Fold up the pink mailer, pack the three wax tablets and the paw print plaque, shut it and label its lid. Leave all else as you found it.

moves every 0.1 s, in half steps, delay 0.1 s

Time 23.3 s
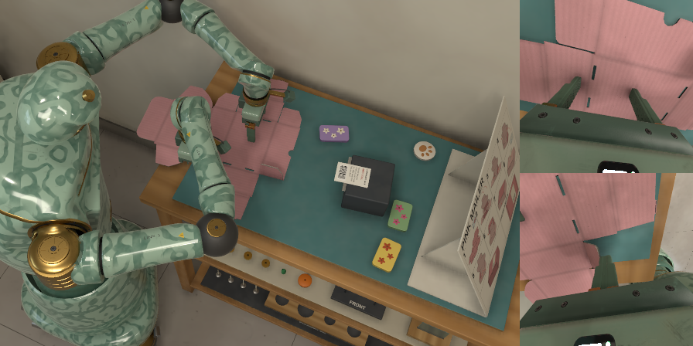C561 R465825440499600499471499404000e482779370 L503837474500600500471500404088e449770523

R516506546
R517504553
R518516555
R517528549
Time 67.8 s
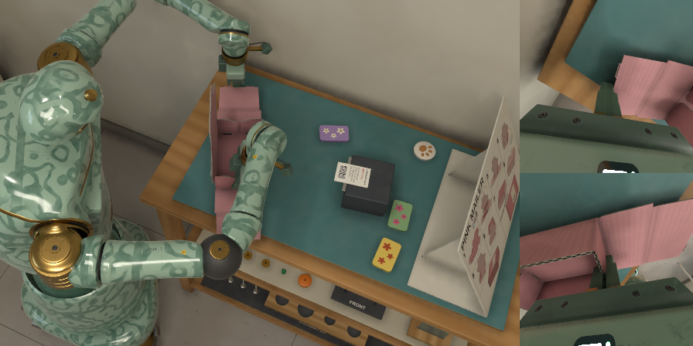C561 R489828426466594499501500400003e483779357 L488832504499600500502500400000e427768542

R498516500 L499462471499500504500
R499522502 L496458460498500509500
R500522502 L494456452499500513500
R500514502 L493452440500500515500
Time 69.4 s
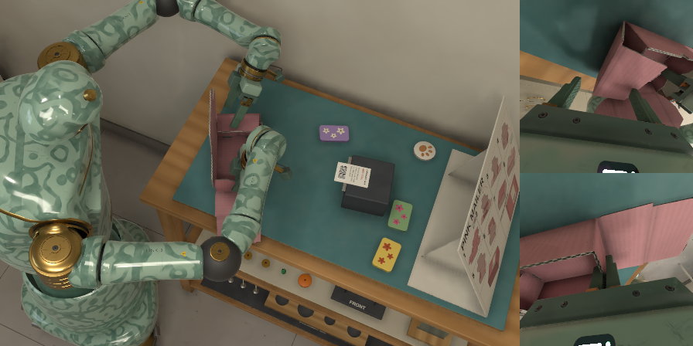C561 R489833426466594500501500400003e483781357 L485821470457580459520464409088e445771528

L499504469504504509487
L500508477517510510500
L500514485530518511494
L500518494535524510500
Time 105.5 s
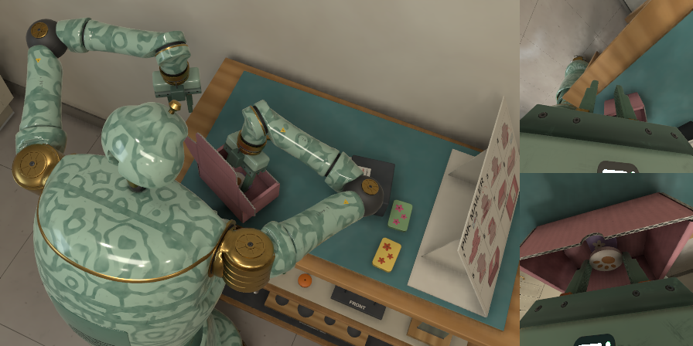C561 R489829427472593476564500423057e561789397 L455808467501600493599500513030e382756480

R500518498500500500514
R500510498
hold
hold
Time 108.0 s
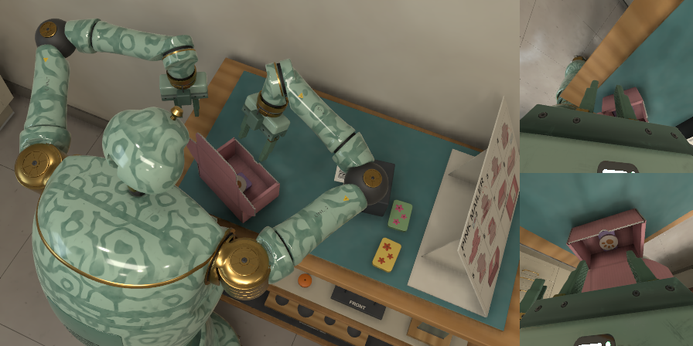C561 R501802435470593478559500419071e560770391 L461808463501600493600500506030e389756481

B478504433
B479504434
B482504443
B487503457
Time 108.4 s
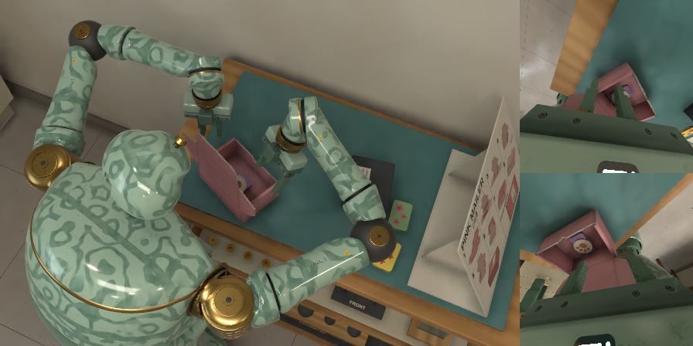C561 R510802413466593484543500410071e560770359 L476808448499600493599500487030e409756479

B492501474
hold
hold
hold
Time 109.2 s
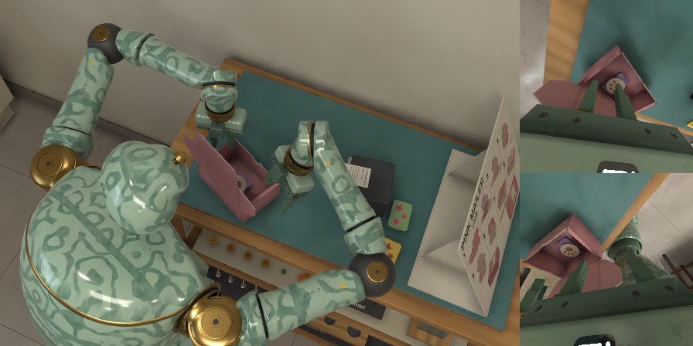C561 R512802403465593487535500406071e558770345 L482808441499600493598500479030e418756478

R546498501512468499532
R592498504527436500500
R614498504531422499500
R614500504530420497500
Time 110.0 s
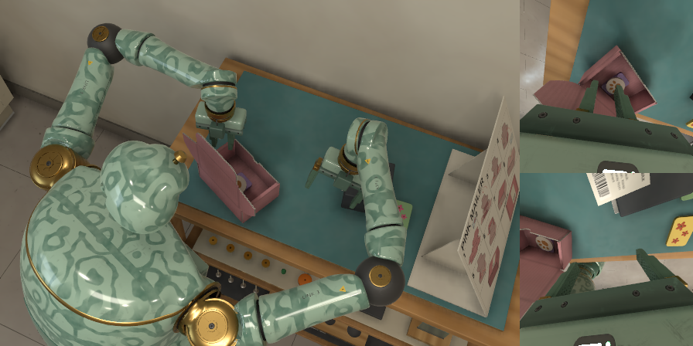C561 R548802405477597491593520470103e559759338 L482808441499600493598500479030e417756478

R615498506521416493500
R615500506518416491500
R615502506518416491500
R615506506516416490500
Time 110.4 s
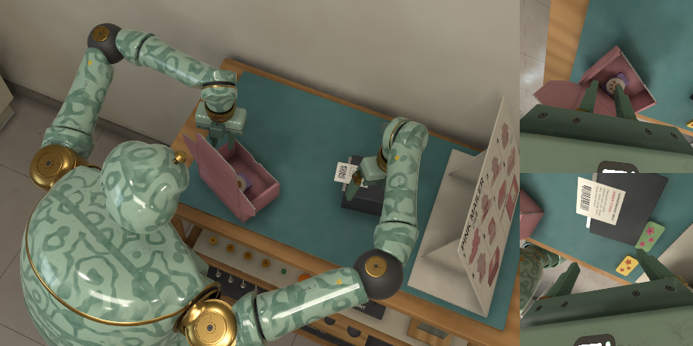C561 R572802406486599494594515531103e557755340 L482808441499600493598500479030e417756478

R606524504514416488500
R592550504511416487500
R558580502509416487500
R523594502507420488500
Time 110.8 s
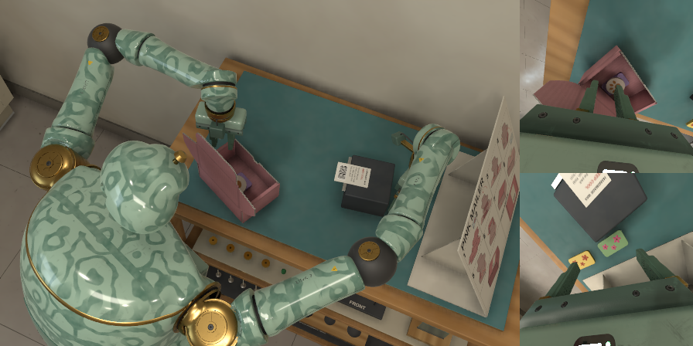C561 R592810407495600498560505580103e556757346 L482808441499600493598500479030e417756478

R504566501506448492500
R498524500
R498502500501496498500
hold
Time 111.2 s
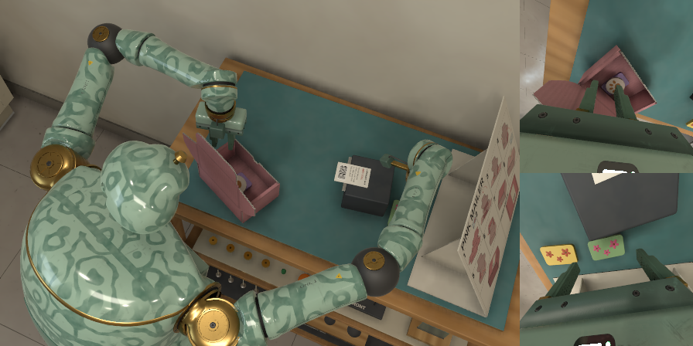C561 R594821407500600500533500594103e558763344 L482808441499600493598500479030e417756478

R500500500500500500500
hold
hold
R492534502 L480502544504500499500
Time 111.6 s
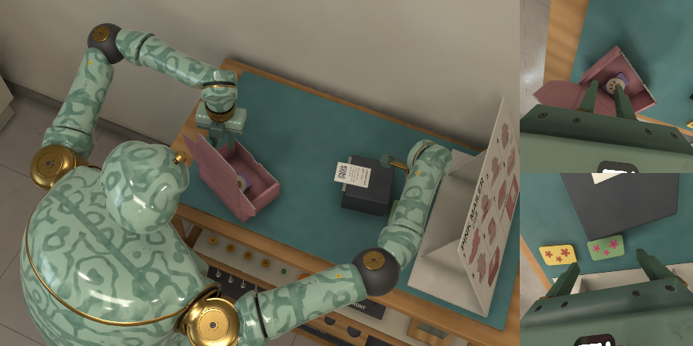C561 R594821407500600500533500594103e558764344 L482808441499600493598500479030e417756478

R487568505 L461506590508500498500
R487570505 L452510613510500498500
R495546503 L454508606510500500500
R500526498 L469504565
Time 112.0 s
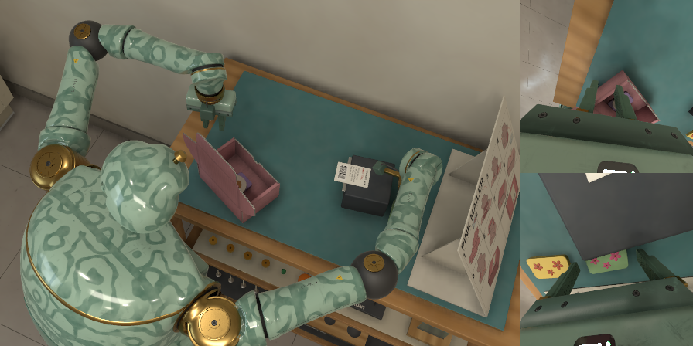C561 R592832408500600500533500594103e558769344 L475810458500600498598500479030e407756480

R500518498500502500471 L488500526
hold
R500502500500500500500
hold
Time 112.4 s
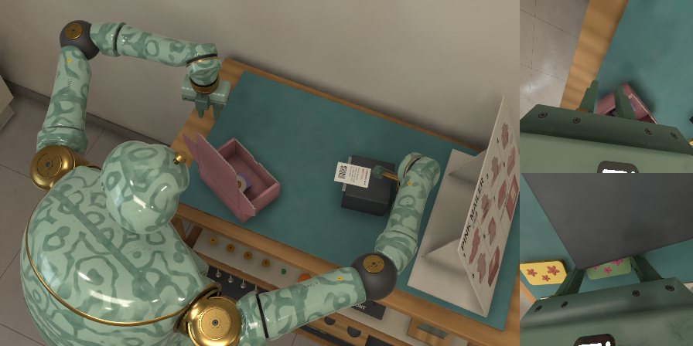C561 R592836408500600500534500594079e558771344 L472810464500600500598500479030e401757480

R498496499
R498488499500500500493
R500476498500500500504
R500448500
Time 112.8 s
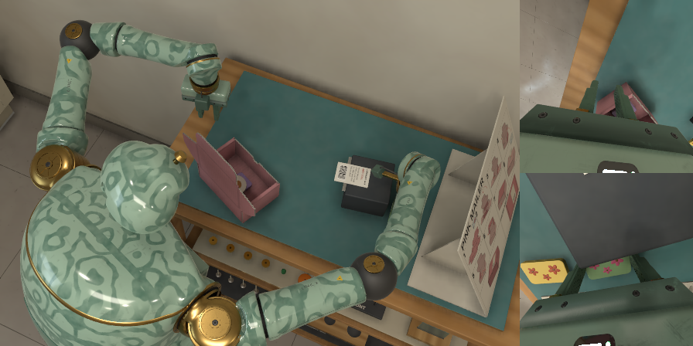C561 R592835408500600500533500594079e558771344 L472810464500600500598500479030e401757480

R500420500500504500500
R498394500500524500500
R492386500500544500500
R467394506500556500500
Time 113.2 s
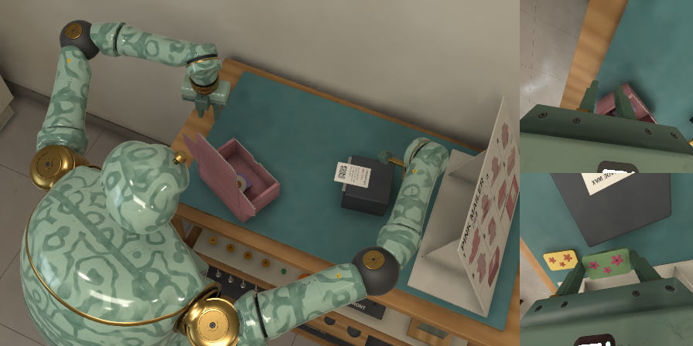C561 R592817408500600500544500590079e558763344 L472810464500600500598500479030e401757480

R437414512500558500500
R408444519500558500500
R390472523500558500500
R381492526499558502500e500506502
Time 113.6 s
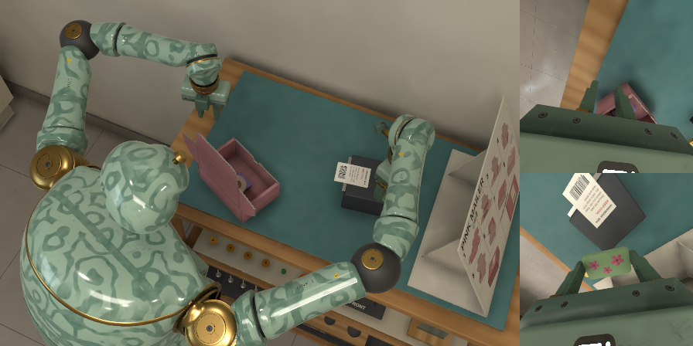C561 R578802411501600500577499564079e556753342 L472810464500600500598500479030e401757480

R381498526500558502500e500510515
R381500526500558502500
R381500526500556500500
R379500526500558502500
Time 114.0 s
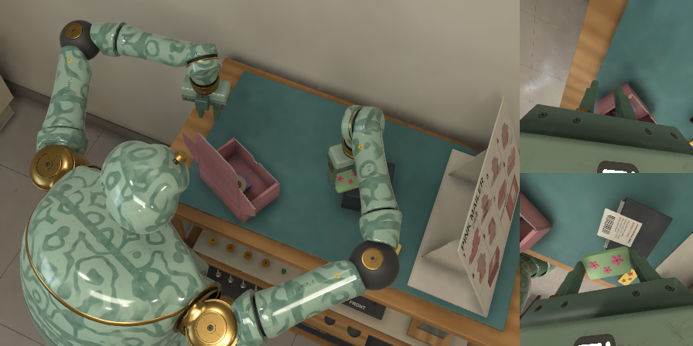C561 R553801417501600500596499527079e556754344 L472810464500600500598500479030e401757480

R377500527500558502500
R379500528500558502500
R381500528500558500500
R381500526500558500500
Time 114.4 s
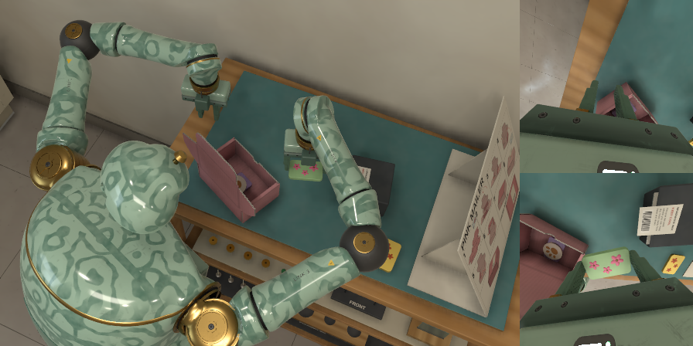C561 R529801423500600500599500485079e552756353 L472810464499600500598500479030e401757480

R381500526500558500500
R381502526500558502500e456524571
R386512524502558501500
R406540519502558500500
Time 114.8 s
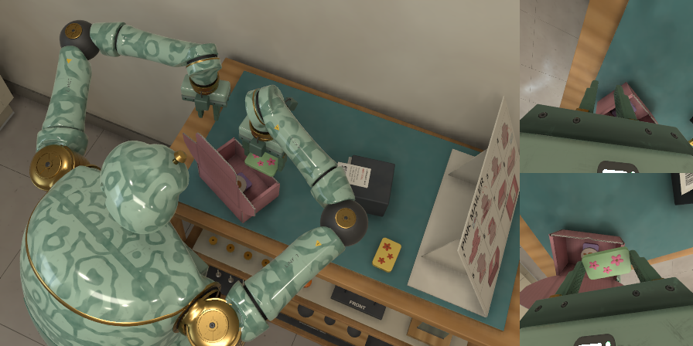C561 R504802428500600499584500446079e544758367 L472810464500600500598500479030e401757480

R434562515500554500500
R465550507500534502500
hold
R500500498502502500500
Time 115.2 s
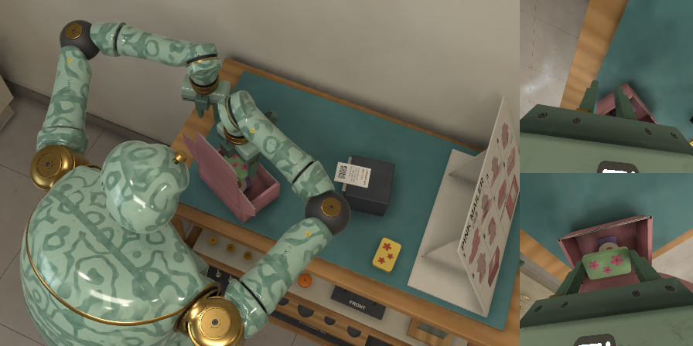C561 R492811431500600500564500423079e538768376 L472810464500600500598500479030e401757480

hold
hold
hold
hold
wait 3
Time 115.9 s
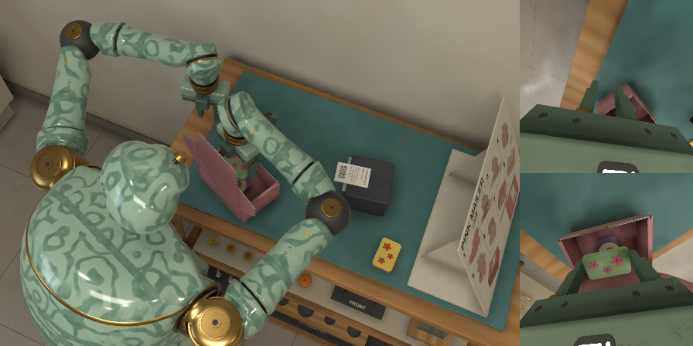C561 R492811431500600500564500423079e538768376 L472810464500600500598500479030e401757480

R498524490
R494550485
R495562489
R497560497
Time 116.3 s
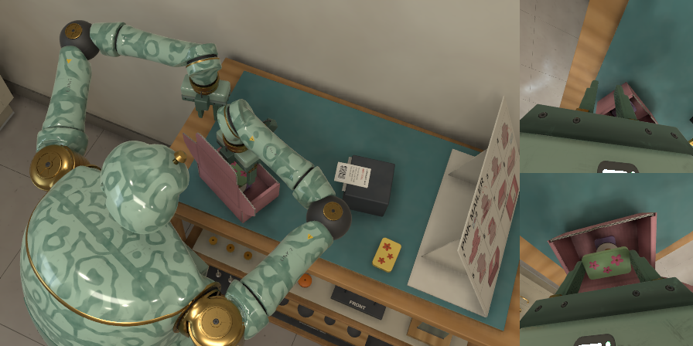C561 R492818429500600500564500423079e539771375 L472810464500600500598500479030e401757480

R498552499
R500542498
R500530498
R500520498500500500513
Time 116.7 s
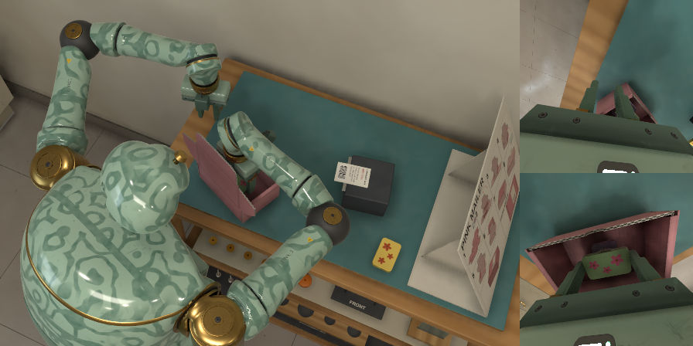C561 R491829429500600500564500423079e539778375 L472810464500600500598500479030e401757480

R500508500
R500502500
hold
R500496498
R500482498
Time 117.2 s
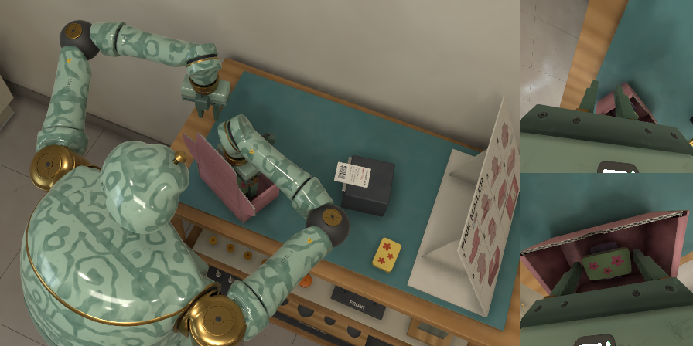C561 R491831429500600500564500423092e539780375 L472810464500600500598500479030e401757480

R500462500
R505428505
R512404507500496500510
R526400498497478497500e504430491
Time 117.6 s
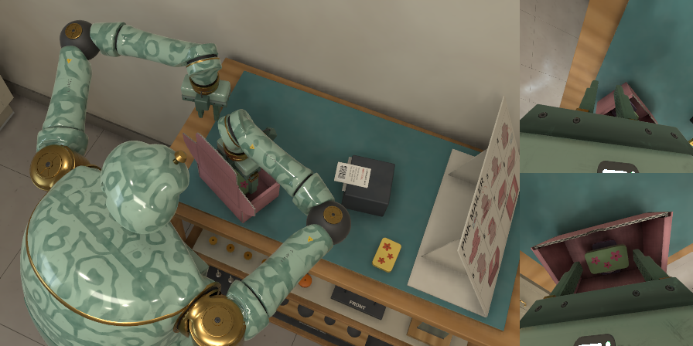C561 R492823430500600500564500423092e540775375 L472810464500600500598500479030e401757480

R541412482494460493500
R567442463494448491500
R588472447492444492500
R600492440490446492500
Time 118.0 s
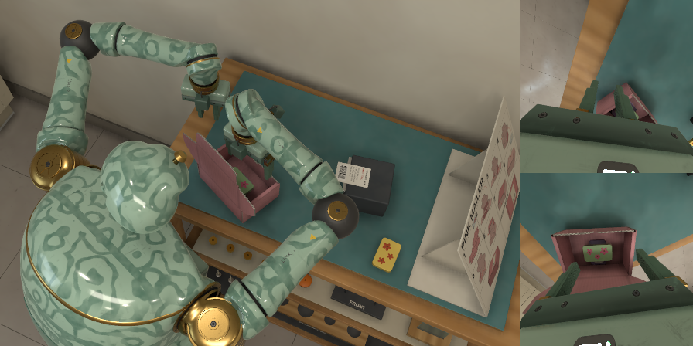C561 R501805427504600498580495441102e542761370 L472810464500600500598500479030e401757480

R603498441490446492500
R601500442488446493500
R599500442488446495500
R601500442486446495500
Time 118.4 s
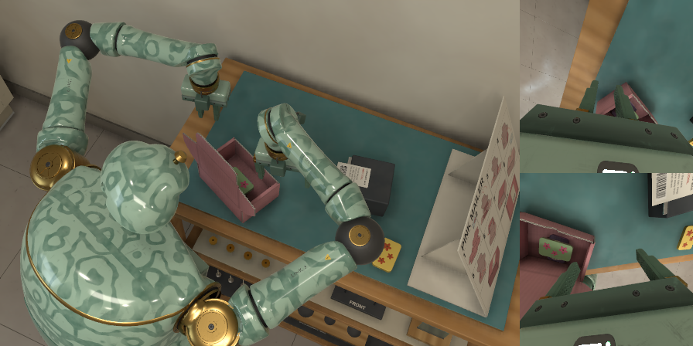C561 R522804415511599494597488477102e551754354 L472810464500600500598500479030e401757480

R601500442486448495500
R601498442486448493500
R601500442486446493500
R601500442484446496500
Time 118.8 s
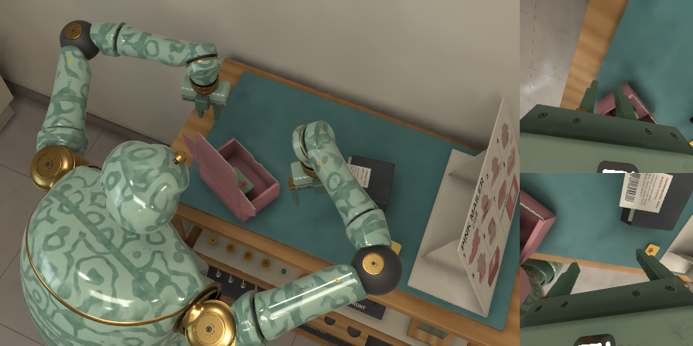C561 R543804403517598491597484516102e556750338 L472810464500600500598500479030e401757480

R601500442483448496500
R601500444483448496500
R601504444481448497500
R599518444481448497500
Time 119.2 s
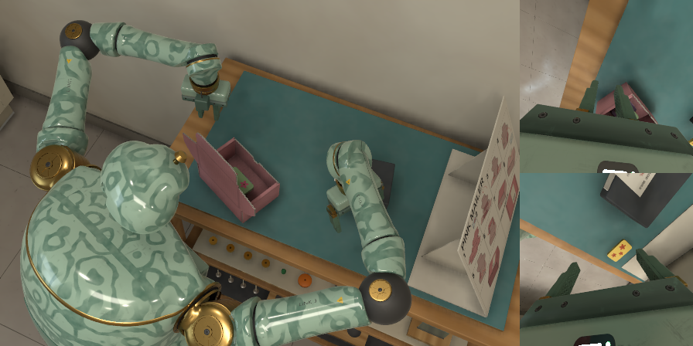C561 R564805391524596488584486553102e557748325 L472810464500600500598500479030e401757480

R588538449479448497500
R560570467479448497500
R529590484479452497500
R507566494487470497500
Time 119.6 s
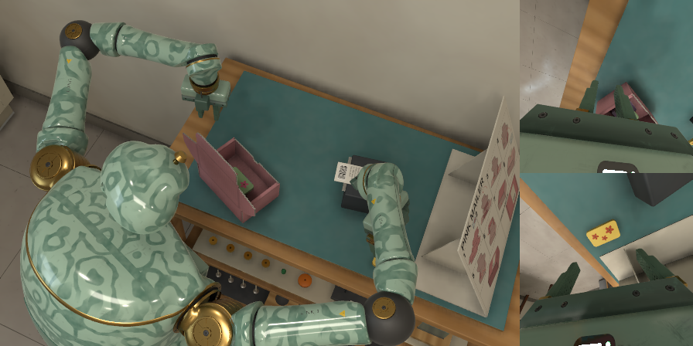C561 R581812381530594484558495582102e558750318 L472810464500600500598500479030e401757480

R500524498
hold
R500498500500500500500
R500500500
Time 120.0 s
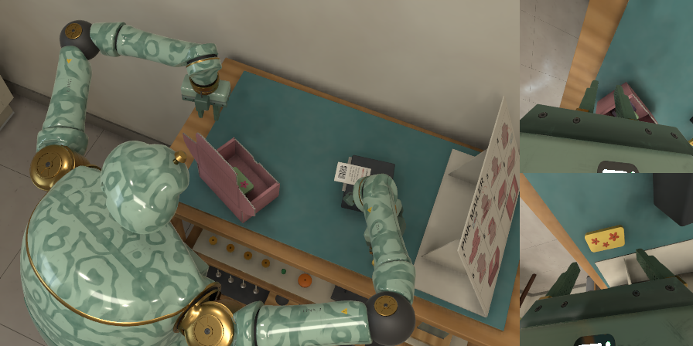C561 R582821380533593483546500589102e559753319 L472810464500600500598500479030e401757480

hold
hold
hold
R499530502
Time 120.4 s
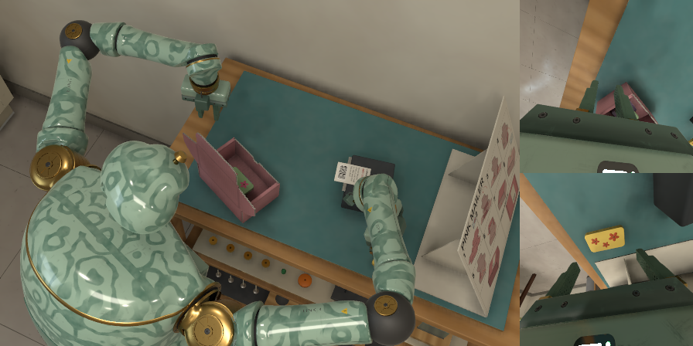C561 R582821380533593483546500589102e559753319 L472810464500600500598500479030e401757480

R499560504
R501564504
R500546502
R498528499
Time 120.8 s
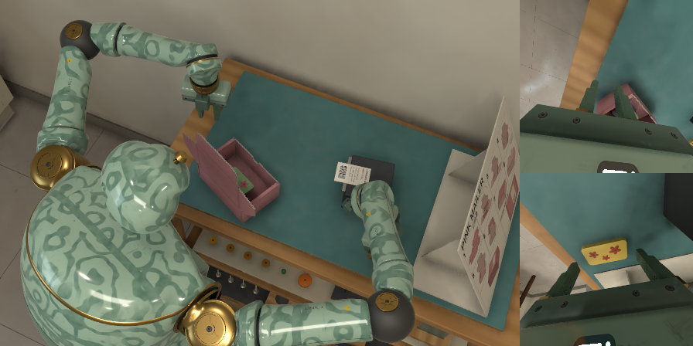C561 R583832381533593482546501589102e561758321 L472810464500600500598500479030e401757480

R498518499500500500471
hold
hold
hold
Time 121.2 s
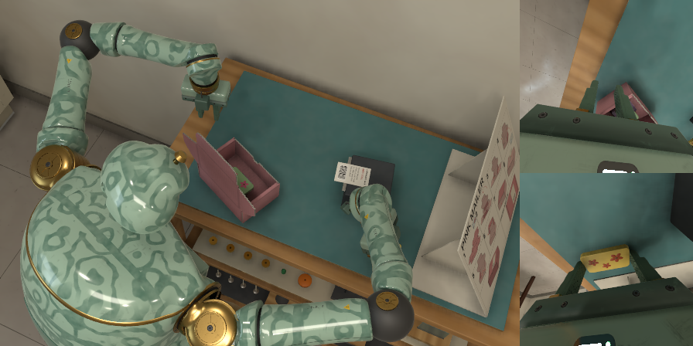C561 R583835381533593482546501589079e561760322 L472810464500600500598500479030e401757480

hold
R500490498502500500493
R500476498502500500504
R500446500500500500500
R498418500500504500500
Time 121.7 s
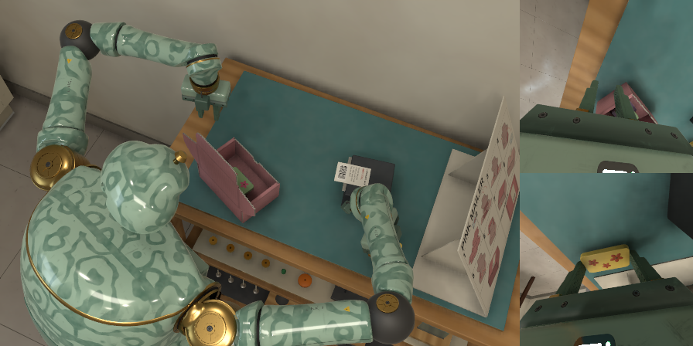C561 R583832381533593483546500589079e561759321 L472810464500600500598500479030e401757480

R498396500505522503500
R494386501510540506500
R473390515512552507500
R447406528512554507500
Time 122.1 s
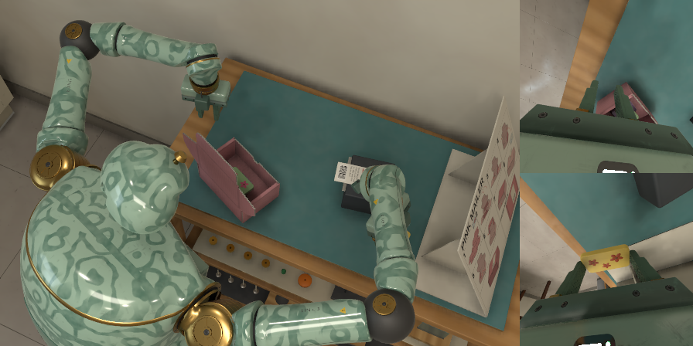C561 R582810381527595482562497578079e559750319 L472810464500600500598500479030e401757480

R420440543510554506500
R402470551508554506500
R392490556506554507500
R390496556504556507500
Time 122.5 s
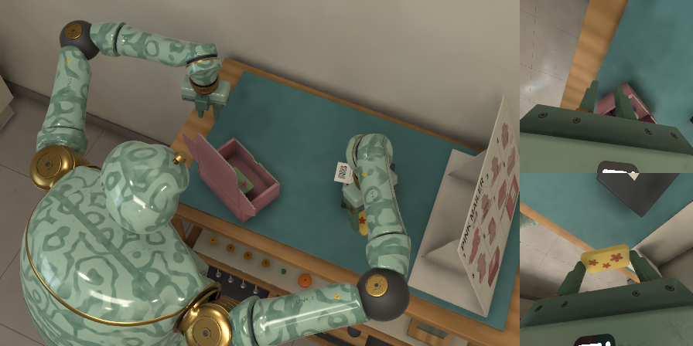C561 R564799391516597480587496548079e556744327 L472810464499600500598500479030e401757480

R390500556504556507500
R390500556502554508500e493524570
R388500557502556508500
R391502558500556506500
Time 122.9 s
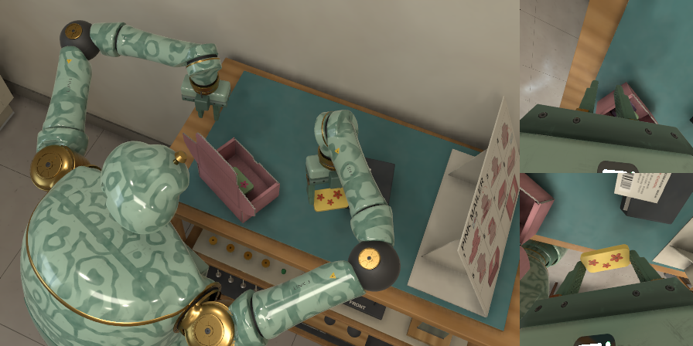C561 R542799402502598478599500510079e554747341 L472810464500600500598500479030e401757480

R391500558497554505500
R390500556495554505500
R390500556495556505500
R391502558493556506500
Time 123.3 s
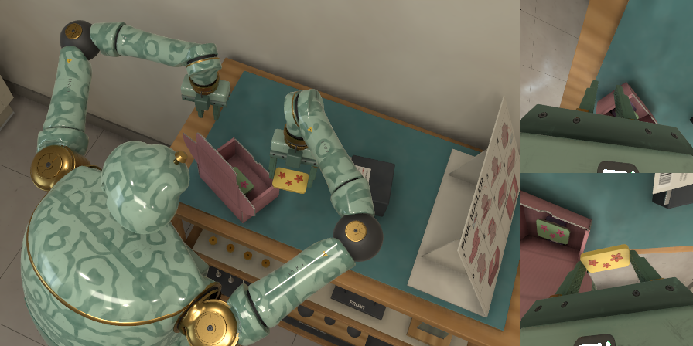C561 R519799414490597477596503471079e549751357 L472810464500600500598500479030e401757480

R391506558491554506500
R392514556489554507500
R410542545487554505500
R438564532487550505500
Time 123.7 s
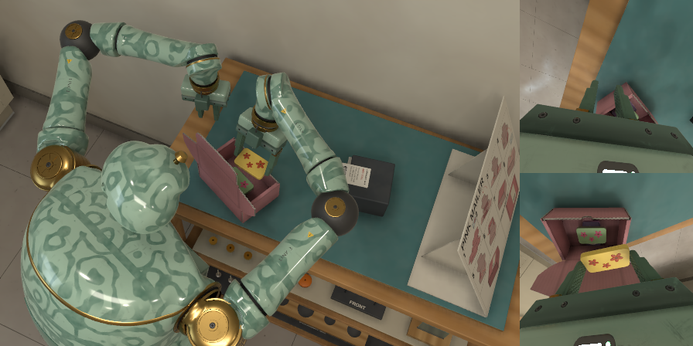C561 R497801426477594476577502437079e540758372 L472810464500600500598500479030e401757480

R467552517493532504500
hold
hold
L498498499
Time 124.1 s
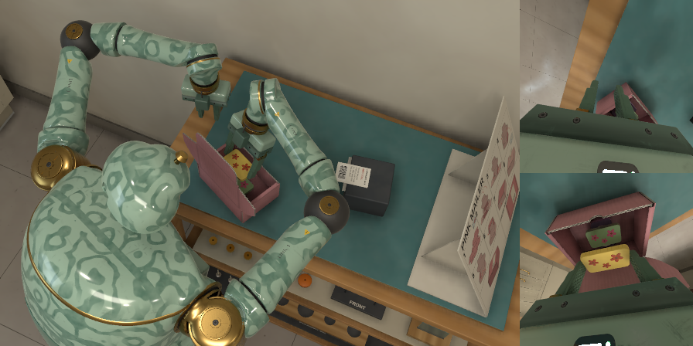C561 R491809429471593476564500423079e538768377 L472810464500600500598500479030e401757480

R498504499
R490522492e501526498
R482540484
R484554484
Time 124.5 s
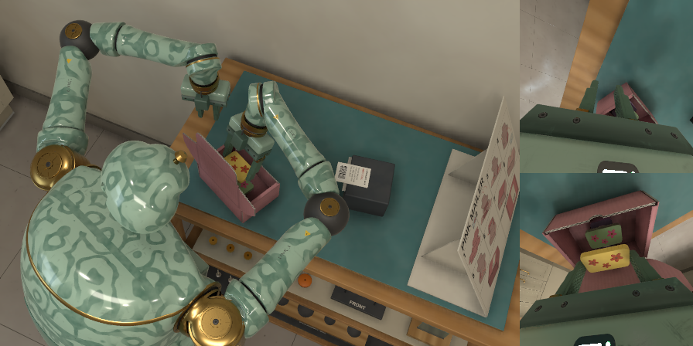C561 R490812428471593476564500423079e538770377 L472810464500600500598500479030e401757480

R491558490
R497552497
R498542499
R498528499
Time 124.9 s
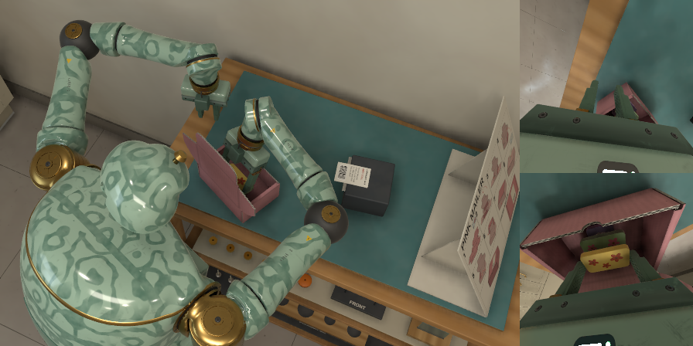C561 R488824427471593476564500423079e538778376 L472810464500600500598500479030e401757480

R498518500500500500513
R500510498
R500504498
hold
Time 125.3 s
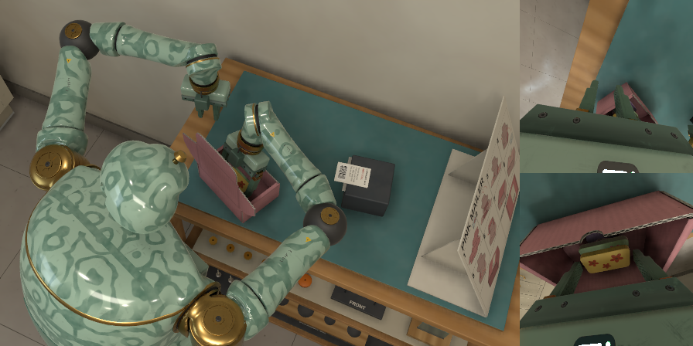C561 R488827427471593476564500423092e538781376 L472810464500600500598500479030e401756480

R500496500
R500482500
R500462500 L500490500500498498470
R505440503 L500450498497488497500
R508422508500504498460 L500404498495476495500
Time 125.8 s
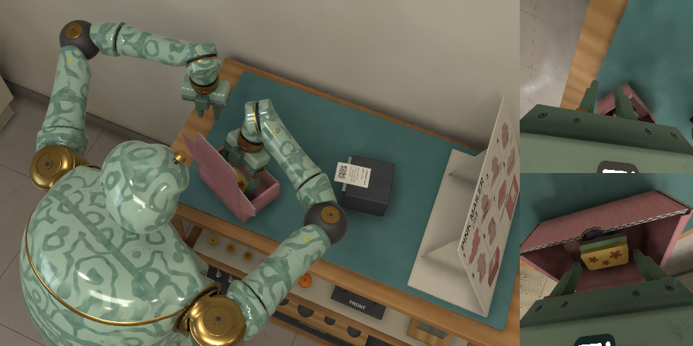C561 R488824427471593476564500423092e538779376 L472810464500600500598500479019e401756480

R508400506497524488460 L498380499493470496500
R503384503495546481460 L497378497493470496500
R502374500496556476481 L500378492493470496500
R506374499496560476500e483418498 L501382479491468498500
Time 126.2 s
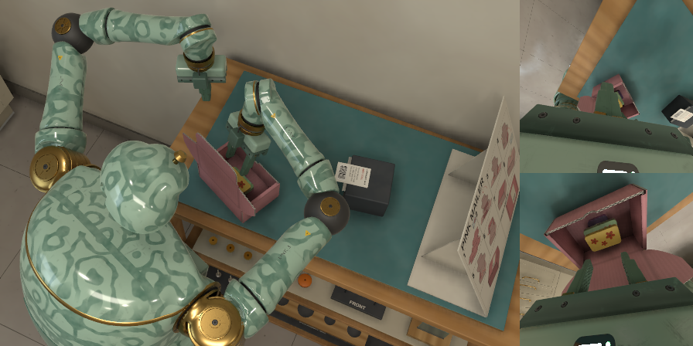C561 R490804428474594479550495414051e537765376 L472788464504600496600496498000e399747478

R522382499496560476500e483418490 L500398452491468498500
R545396499497560478500e489424480 L504420425491470498500
R574428490499560480500 L506450400491470498500
R587466470500560482500 L508478385491470498500
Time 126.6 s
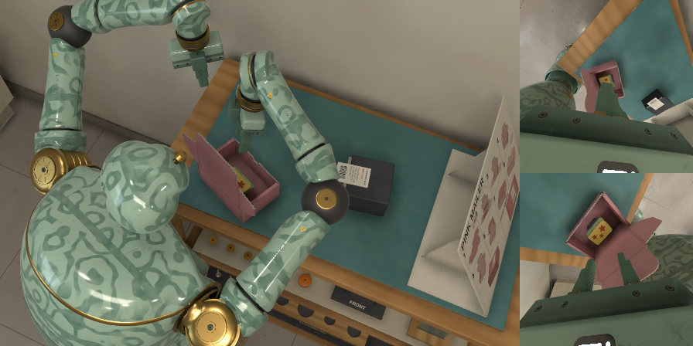C561 R495780428483597486508487401041e535748374 L473766455507599491598495521000e402738473

R559490432502560483500 L509494378489470499500
R512498398502560483500 L508500376487470497500e542502496
R474502381504560483500 L506504375487470497500
R460510382504562484500 L505512379487470499500
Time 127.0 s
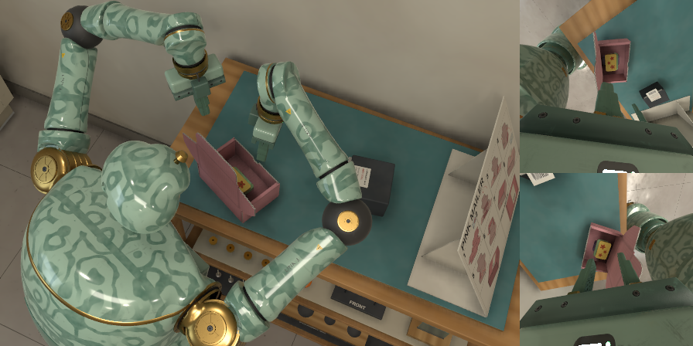C561 R506776416490599493463490408041e545747361 L474764431511599487590496542000e410737472

R466542403505562486500e532540469 L505542404487470499500
R474566430505558488500e522552488 L505566431487472499500
R484552463502536493500 L501552465490482500500
R492520485 L499522486
